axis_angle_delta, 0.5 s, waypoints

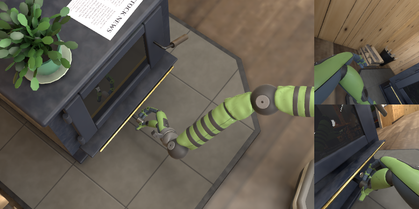R 847 -479 211, 73 -31 -62, -39 -92 0, 36, tips 15 10 146, 23 65 144, 6 57 145. L 668 99 441, 41 -84 -34, -87 -48 12, 118, tips 15 27 141, 23 -110 144, 6 -110 144. Camera 761 195 1996, 1 -38 -92, -99 11 -5

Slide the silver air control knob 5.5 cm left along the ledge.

right position: 2.9 2.9 0.0; rotation: 0.45 -0.34 0.83 0.1; gripper: 1.3; thumb: 0.2 4.0 -0.1; index: -0.3 -2.6 -1.0; middle: 0.0 -1.3 -0.7
left rotation: -0.24 -0.97 0.08 0.1
